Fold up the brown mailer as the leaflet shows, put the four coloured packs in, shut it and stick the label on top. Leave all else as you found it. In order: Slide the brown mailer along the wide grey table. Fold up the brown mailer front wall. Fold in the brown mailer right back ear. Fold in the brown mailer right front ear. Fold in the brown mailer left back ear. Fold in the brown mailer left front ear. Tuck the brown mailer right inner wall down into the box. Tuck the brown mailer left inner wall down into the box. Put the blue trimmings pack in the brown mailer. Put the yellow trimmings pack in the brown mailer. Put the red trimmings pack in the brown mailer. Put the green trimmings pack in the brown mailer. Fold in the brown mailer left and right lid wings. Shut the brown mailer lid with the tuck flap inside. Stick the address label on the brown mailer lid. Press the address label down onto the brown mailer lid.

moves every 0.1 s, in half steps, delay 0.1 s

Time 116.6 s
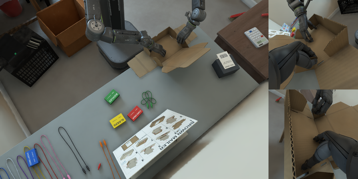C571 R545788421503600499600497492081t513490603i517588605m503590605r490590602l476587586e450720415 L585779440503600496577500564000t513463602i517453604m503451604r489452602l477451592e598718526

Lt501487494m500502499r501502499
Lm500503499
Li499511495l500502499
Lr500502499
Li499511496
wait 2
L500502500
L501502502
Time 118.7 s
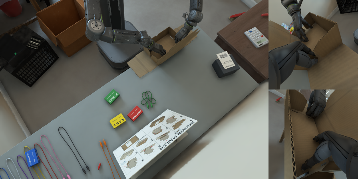C571 R545788421503600499600497492081t513490603i517588605m503590605r490590602l476587586e450720415 L583786443503600496577500563000t514464603i516453605m503452603r489452602l478453592e598720528

L500524500
hold
hold
L502514499r501500500l499501500
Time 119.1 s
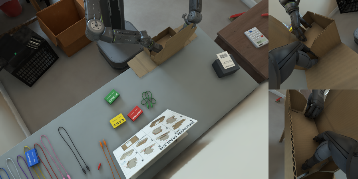C571 R545788421503600499600497492081t512490603i517588605m503590605r490590602l476587586e451720415 L582788443503600495577500564000t514464602i516454604m503453603r489453602l477453592e598722528

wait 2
R497468500
R500422500
R503380500t500499500 L503514500i501508497r500501499l501502499
R498368504t500498500i500502500e480432501
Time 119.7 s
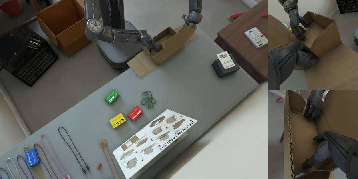C571 R545784421503600499600497492081t513491604i517588605m503589605r490590602l476587586e450718415 L582788443503600496577501564000t514464603i516455604m503453603r490452602l476453592e598722528

R464392500t500497499i500503499m500502499r500501499l500502499e453440502
R428426496501496502500t500497498i500504498m500503498r500502499l500503498
R393464491t500496498i500504498m500504498r500503498l500503498
R375492488500494503500t500498499i500502499l500502498
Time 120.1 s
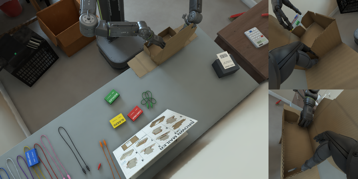C571 R540765421503600499600497492081t513488603i517591604m503591605r489591602l476589585e442708415 L582788443503600496577501564000t515464602i518454604m503453603r490453601l477454592e598722528

R366506487501494504500t502496498i500506497m500503498r500504498l500503498 Ll499501500
R363512487501494504500t501499500i500504498m500501500r500502499
R362512488501494504500t500496498i500506496m500504498r500504498l500503498
R362514485501494504500t501499500i500503498m500501500r500501500
